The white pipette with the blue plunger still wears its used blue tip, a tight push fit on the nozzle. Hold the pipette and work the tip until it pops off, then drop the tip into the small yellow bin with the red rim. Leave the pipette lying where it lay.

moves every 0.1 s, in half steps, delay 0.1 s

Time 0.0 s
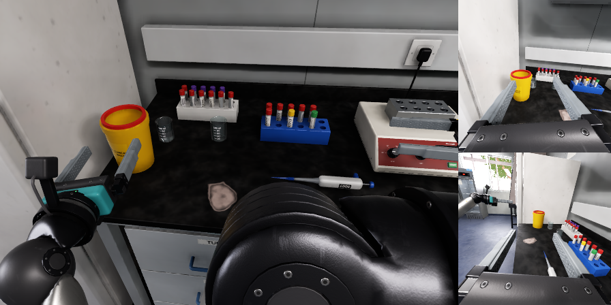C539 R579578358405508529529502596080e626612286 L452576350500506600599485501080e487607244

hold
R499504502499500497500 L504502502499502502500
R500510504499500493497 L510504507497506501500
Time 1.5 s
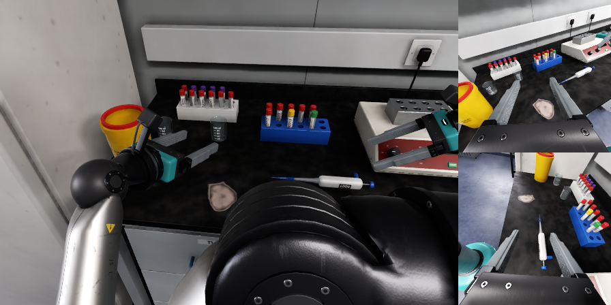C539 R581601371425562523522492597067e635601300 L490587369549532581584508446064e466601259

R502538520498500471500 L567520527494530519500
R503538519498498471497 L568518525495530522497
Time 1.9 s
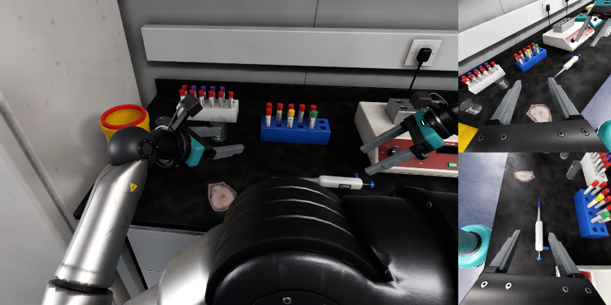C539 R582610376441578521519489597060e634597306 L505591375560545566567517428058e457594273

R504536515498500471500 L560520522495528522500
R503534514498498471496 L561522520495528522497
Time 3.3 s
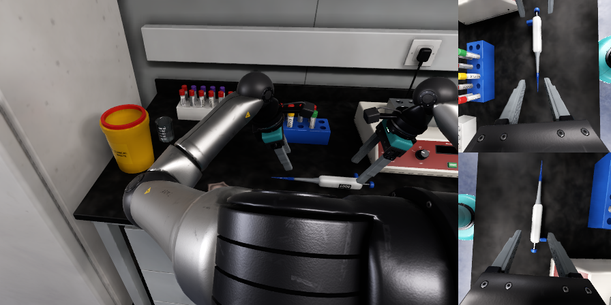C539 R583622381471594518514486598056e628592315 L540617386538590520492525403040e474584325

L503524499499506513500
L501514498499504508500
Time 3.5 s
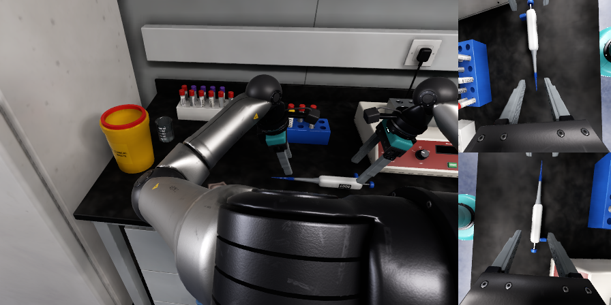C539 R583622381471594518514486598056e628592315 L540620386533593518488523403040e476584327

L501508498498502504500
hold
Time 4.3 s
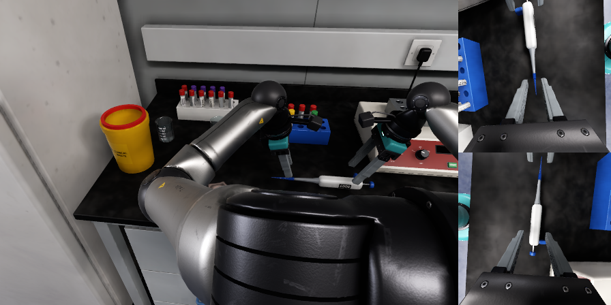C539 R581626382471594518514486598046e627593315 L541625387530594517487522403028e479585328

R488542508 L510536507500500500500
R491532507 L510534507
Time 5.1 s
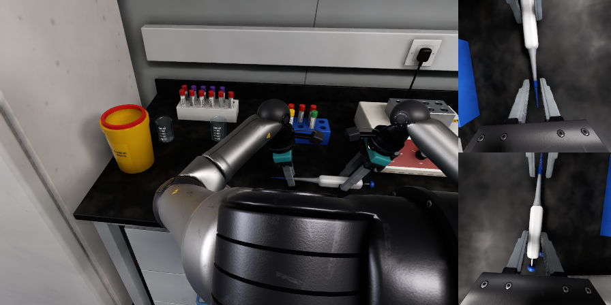C539 R578635384471594518514486598026e623595314 L544636389530594517487522403022e484590328

L500500500
L500500500500500500478
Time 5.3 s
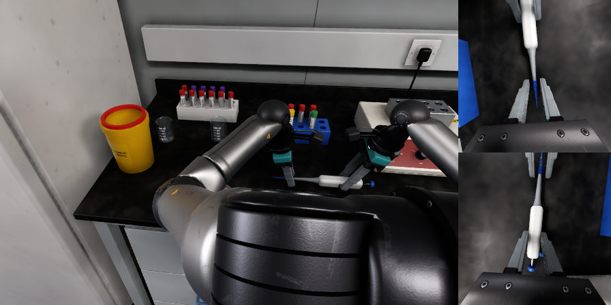C539 R578635384471594517514486598026e623595314 L544636389530594517487522403022e484590328

hold
hold
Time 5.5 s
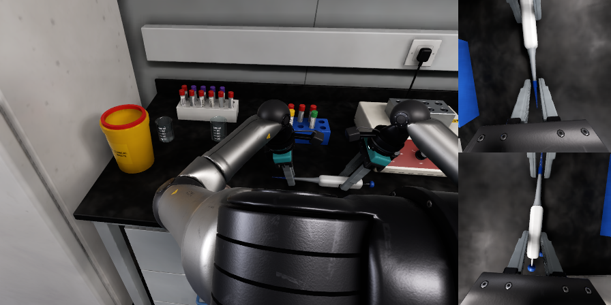C539 R578635384471594517514486598025e623595314 L544636389530594517487522403012e484590328

hold
hold
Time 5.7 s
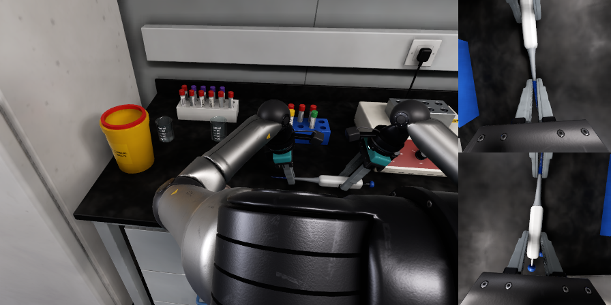C539 R578635384471594518514486598025e623595314 L544636389530594517487522403008e484590328

hold
L496500500486498503500
L491500500474498504500
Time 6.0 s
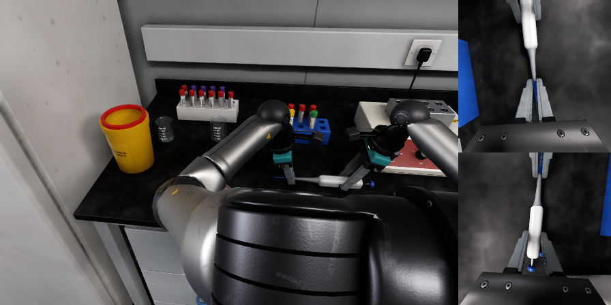C539 R578635384471594517514486598025e623595314 L544636389530594516487520403008e483590328

L488500502470500504500
L485502500472500505500
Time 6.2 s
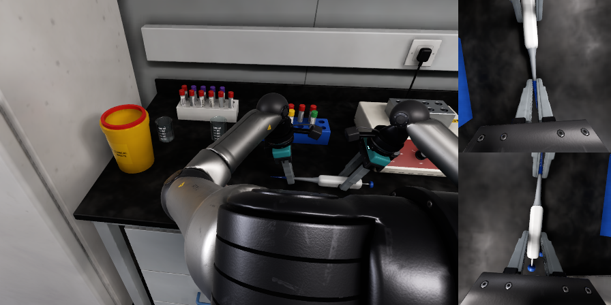C539 R578635384471594518514486598025e623595314 L544636389529596505487509401008e487588331

L481502503495500502500
L479502504520500500500
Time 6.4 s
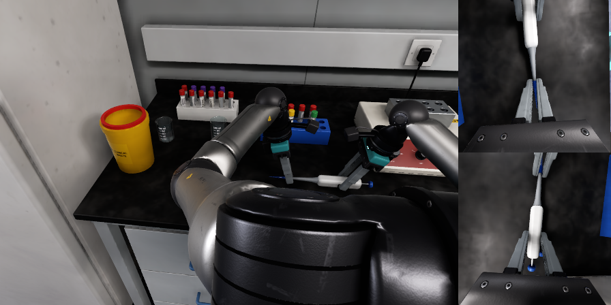C539 R577635384471594518514486598025e623595314 L543636389528596496487500401008e490586334

L473500506531500498500
L473500508531500498500
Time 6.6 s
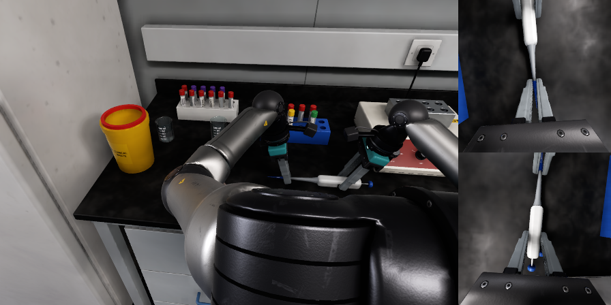C539 R577635384471594518514486598025e623595315 L541636389529595506486510401008e487587332

L466500507518498499500
L458500506506498501500
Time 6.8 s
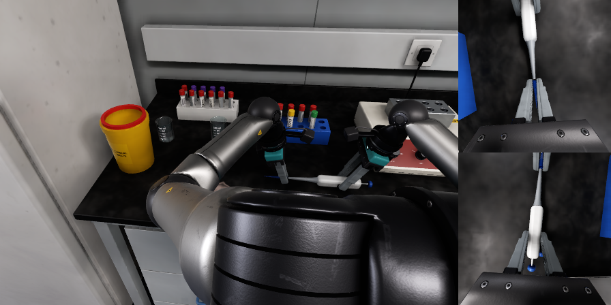C539 R577635384471594518514486598025e623595315 L539636390531594515486520403008e481588328

L453502508
L453502508
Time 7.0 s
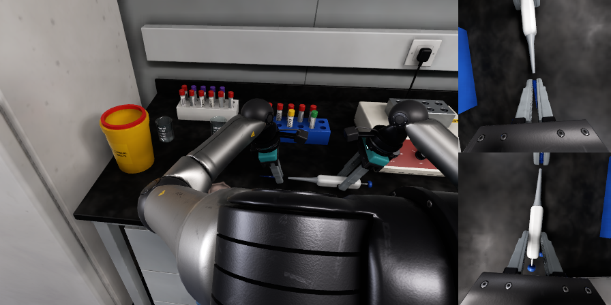C539 R577635384471594518514486598025e623595314 L536635390531593516487521403008e478588326

L456502507
L465502506
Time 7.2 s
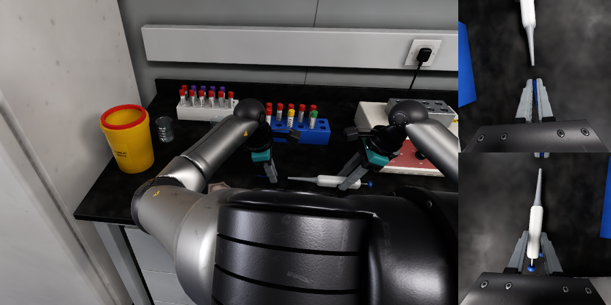C539 R577635384471594518514486598025e623595314 L531636391531594517487521403008e476587325

L486500503
hold
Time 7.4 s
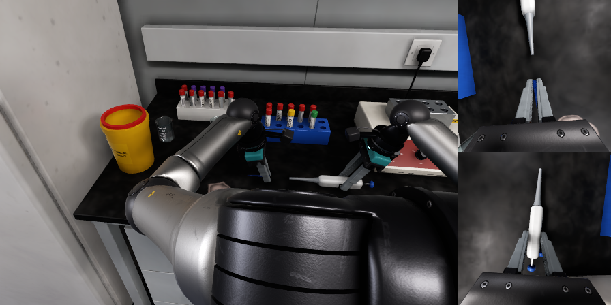C539 R578635384471594517514486598025e623595314 L528636391530594517487521403008e475586324

R502500501
hold
R502500501500500500519
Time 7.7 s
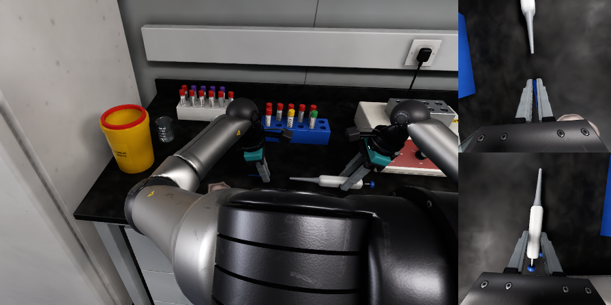C539 R578635384471594517514486598025e623595314 L528636391530594517487521403008e474586324

R500500500 L497494501500496500500
L490486502501490498500
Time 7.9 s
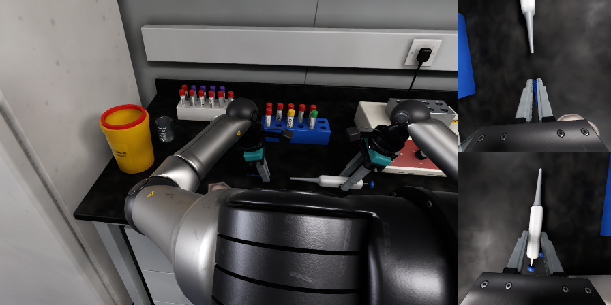C539 R578635384471594517514486598031e623595314 L528636391530594517488521403008e474586324

L480474506502482496500
L472462510500474496500
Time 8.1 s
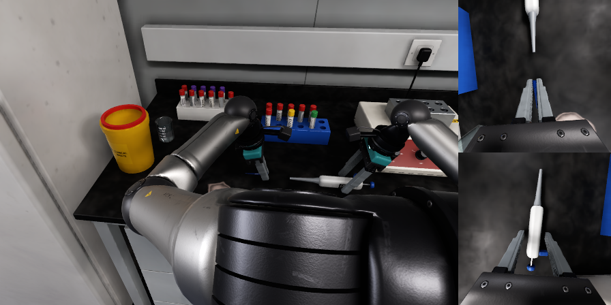C539 R578635384471594517514486598044e623595314 L527634392530594519493522403008e473586324

R501494498 L468454512500468496500
R505484498 L463450514500466496500
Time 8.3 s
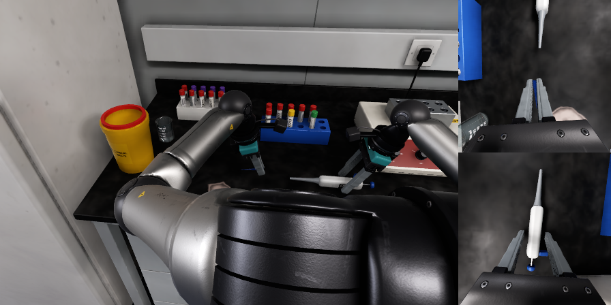C539 R578635384471594517514486598044e623595314 L523629393529593522504522403008e471585323

R511468494 L461450514500464496500e483490493
R513454490500500500503 L459452513500464496500
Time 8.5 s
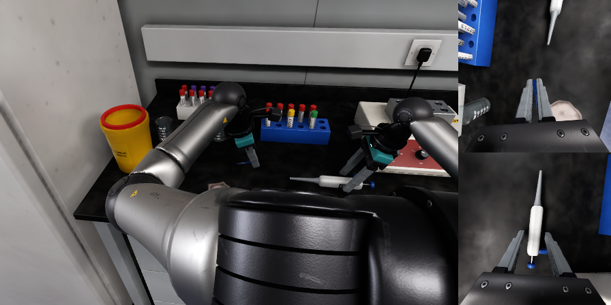C539 R579633384471594517514486598044e624595314 L519623395528592526517522404008e469583322

R518440484 L457454514501464494500
R521428476500500500509 L453454517501464494500
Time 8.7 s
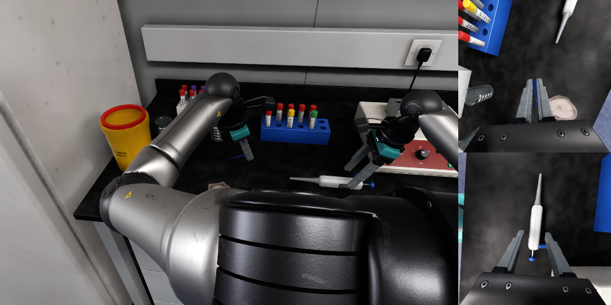C539 R581627382471594517514486598048e626594315 L514618396526592530531522407008e467582321

R521426468e534476502 L456458516500464496500
R517430461500500500505e549464502 L454458515500464496500
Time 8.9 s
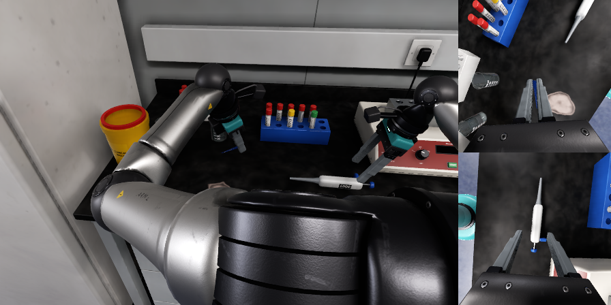C539 R583619379471594518514486598054e628592315 L509613398524591534544521413008e465580321

R514438458e556456501 L450460515502464496500
R512448457e551458498 L447462516502464496500
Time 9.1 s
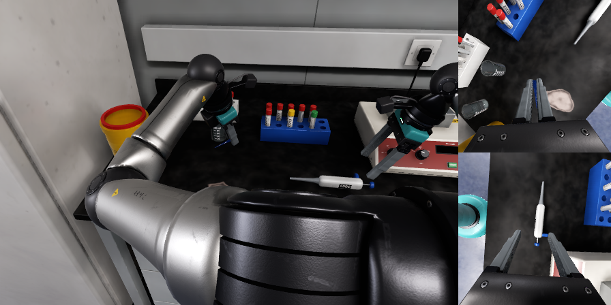C539 R585611375471594518514485598059e634589315 L504608399521591537556520420008e464578321

R508464466e534468497 L447464516501466494500
R504480480e520480498 L447468516501466494500
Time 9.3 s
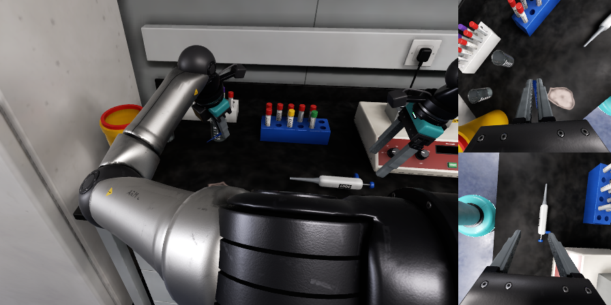C539 R586606370471594519515485598059e640584314 L498604401517590540567519428008e462576320

R500492489e509490500 L443468516502464496500
L443472516500464496500
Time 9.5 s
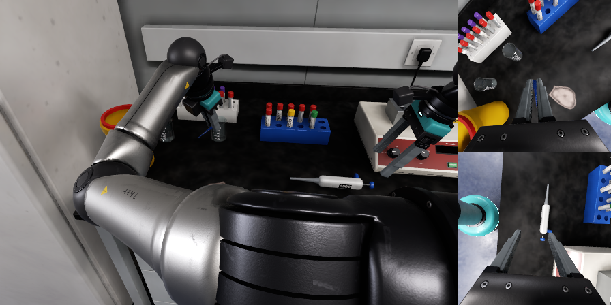C539 R586604369471594518515486598059e642582314 L492600403514590542576517438008e461574320

R500500500 L442474518500464496500
L440476518502464496500
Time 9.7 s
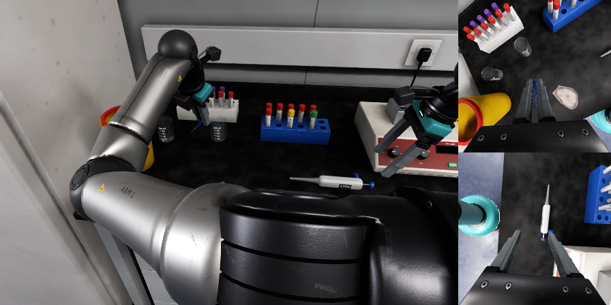C539 R586604368471594518515486598059e642582314 L486597405510590543585515449008e461573320

L438480517502464496500
L438482517501464494500
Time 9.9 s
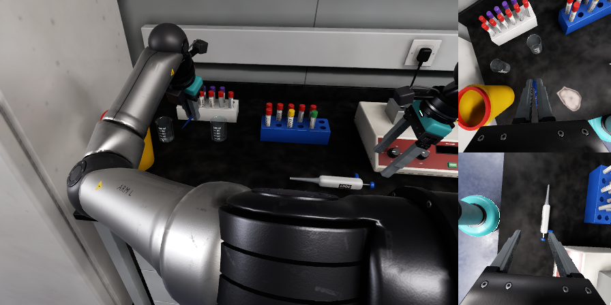C539 R586604368471594518515486598059e642582314 L479595406505589545591514461008e460571321

L438484517501464494500
L437486519502464496500
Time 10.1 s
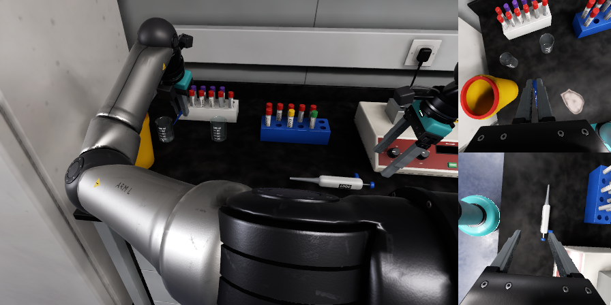C539 R586604368471594518514486598059e642582314 L472593408502589545596511474008e460570321

L438490517502464496500
L436492516502464496500
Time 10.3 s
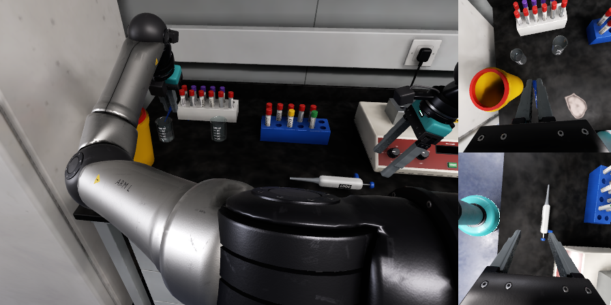C539 R586604368471594518514486598059e642582314 L465591410497589546599510488008e460568322

L436496516500464496500
L436498518500464496500
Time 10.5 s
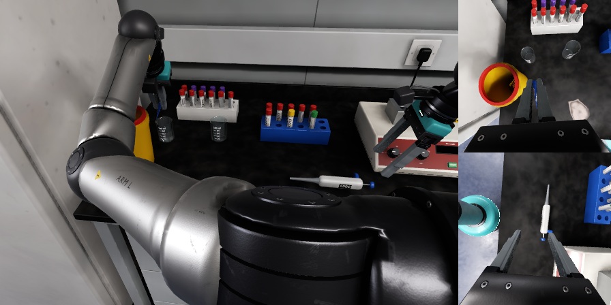C539 R586604368471594518514486598059e642582314 L458591412492589545600508502008e461567323

L436498518502464496500
L436500516502464496500
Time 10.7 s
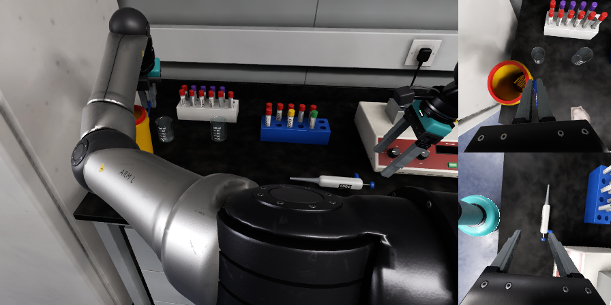C539 R586604368471594518514486598059e642582314 L451591414488589543599505516008e462565325

L439502515502466496500
L441502516502466496500
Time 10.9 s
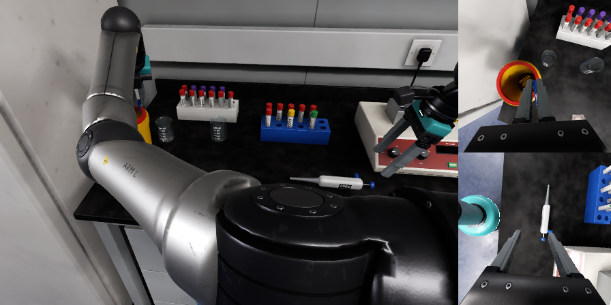C539 R586604368471594518514486598059e642582314 L444591415484589542596503529008e463562328

L451502513502470496500
L461502509501478498500
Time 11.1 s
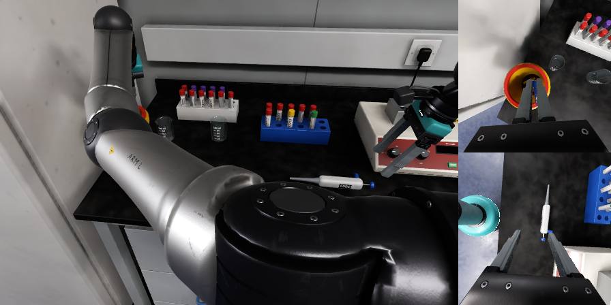C539 R586604368471594518514486598059e642582314 L437591417481590540591501541008e466559331

L473502508500486500500
L483500504500492500500
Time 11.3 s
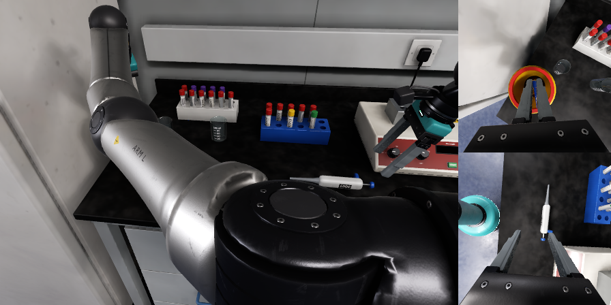C539 R586604368471594518514486598059e642582314 L434591418479590538588500547008e468556333

L493500501500496500500
L497500501
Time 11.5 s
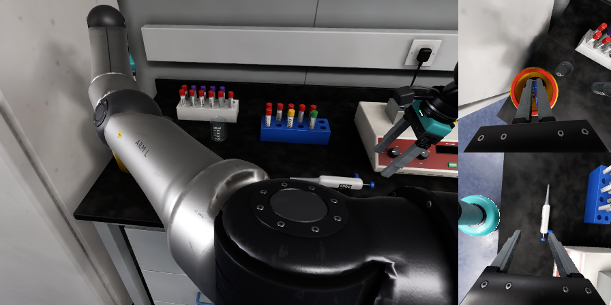C539 R586604368471594518514486598059e642582314 L432592418478590538587500550008e469554334

hold
hold
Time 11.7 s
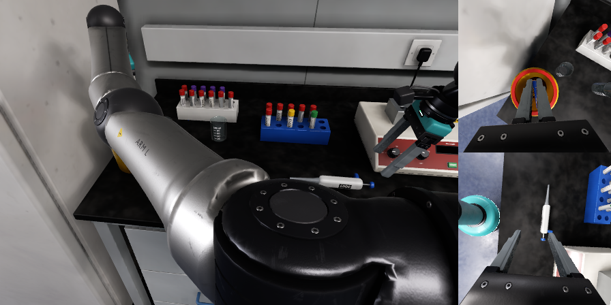C539 R586604368471594518514486598059e642582314 L432592418478590538587500550008e469554335

L497522497501498498500
L493548495501496498500
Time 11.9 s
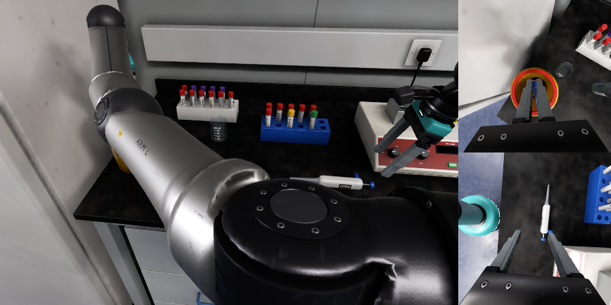C539 R586604368471594518514486598059e642582314 L432592418478590538587500550008e470554335

L493570495501494498500
L496582494499494497500
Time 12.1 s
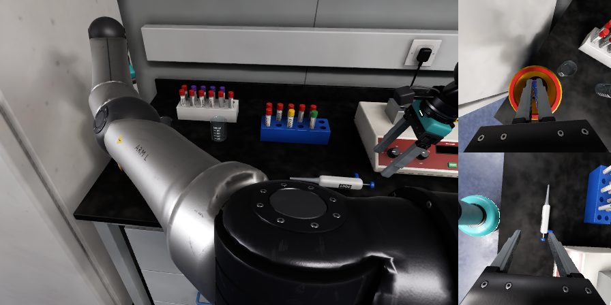C539 R586604368471594518514486598059e642582314 L431598418478590538586500552008e469557334

L498582495499494497500
L502574496501494498500
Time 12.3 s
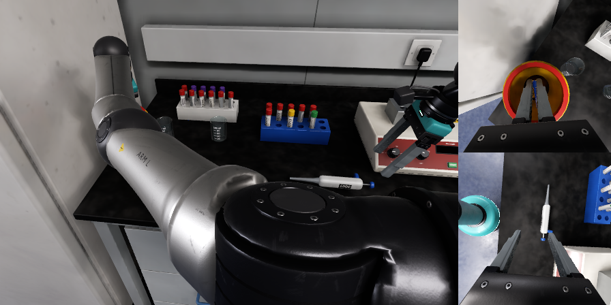C539 R586604368471594518514486598059e642582314 L431608417478591536584499554008e469561333

L503552497501496498500
L503532499
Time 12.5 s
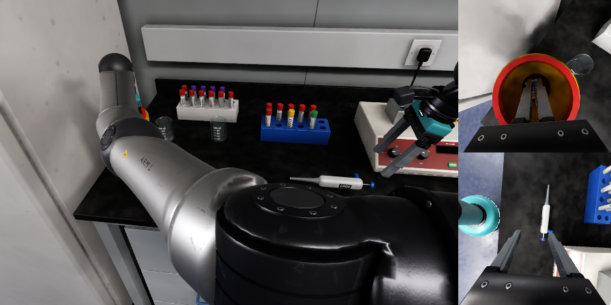C539 R586604368471594518514486598059e642582314 L431616417478591536583499555008e469564332

L500516500
L500504500500500500515
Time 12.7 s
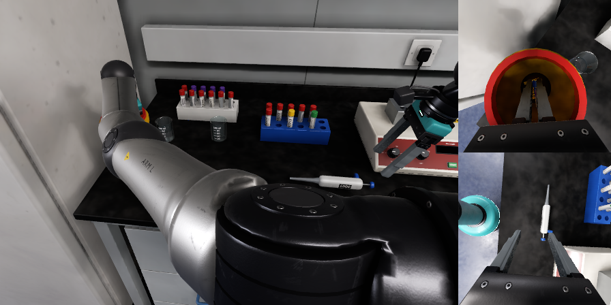C539 R586604368471594518514486598059e642582314 L431618417478591536583498556008e470565332

L500498500500500500508
hold
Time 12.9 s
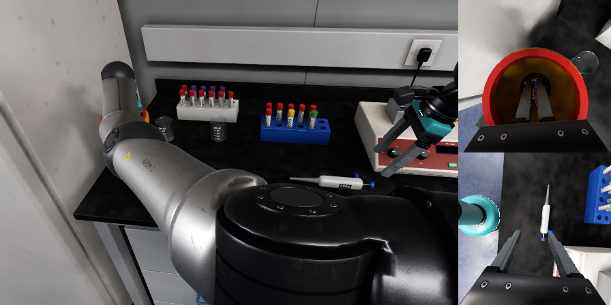C539 R586604368471594518514486598059e642582314 L431618417478591536583498556012e470565332

hold
hold
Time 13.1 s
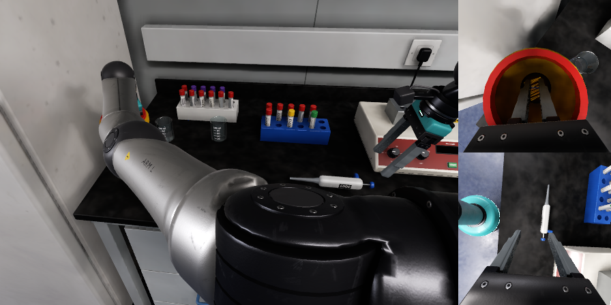C539 R586604368471594518514486598059e642582314 L431618417478591536583498556016e470565332

hold
hold
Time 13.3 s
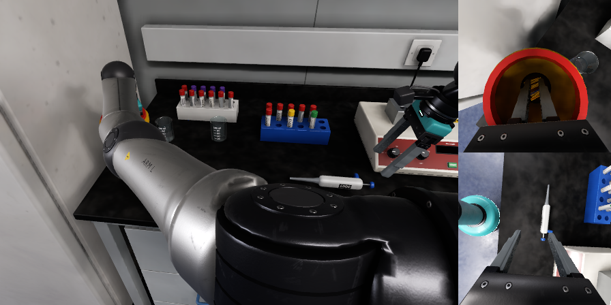C539 R586604368471594518514486598059e642582314 L431618417478591536583498556016e470565332

hold
L500486500
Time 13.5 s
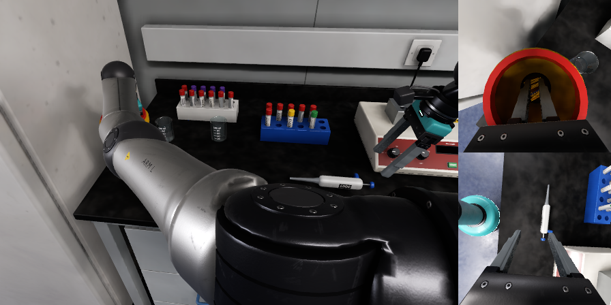C539 R586604368471594518514486598059e642582314 L431618417478591536583498556016e470565332

L500470500
L500444500
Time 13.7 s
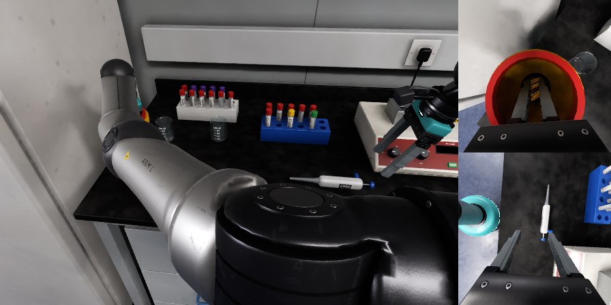C539 R586604368471594518514486598059e642582314 L431616417478591536583498556016e470565332

L500424500
L500410500
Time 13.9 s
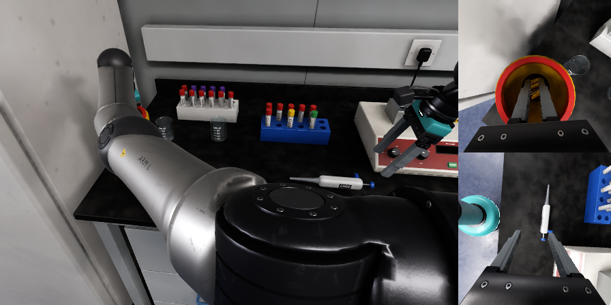C539 R586604368471594518514486598059e642582314 L431609417478591536583498556016e469563332

L505412498496500498503
L526420490495500496500
